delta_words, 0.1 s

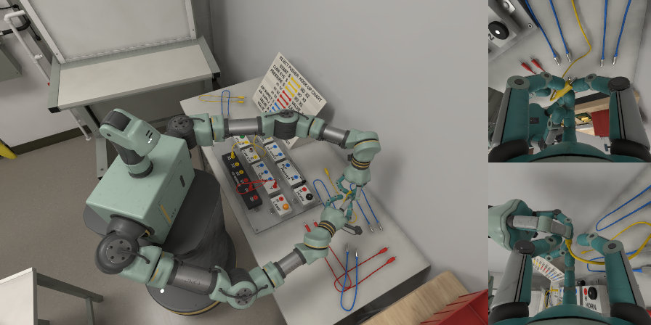R 387 891 451, 64 15 76, -21 98 -1, 29, tips 0 -22 147, 19 11 147, -19 11 147. L 412 903 477, 3 96 -29, 89 11 45, 12, tips 0 13 131, 15 -7 132, -9 -6 131. Base. Camera 1044, 0 82 57, 100 0 0

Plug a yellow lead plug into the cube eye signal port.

R right 9 down 3 away 12 cw 1 open 1i500500500m500500500 L right 0 close 12t500495497i489510491m503497500 B500500500
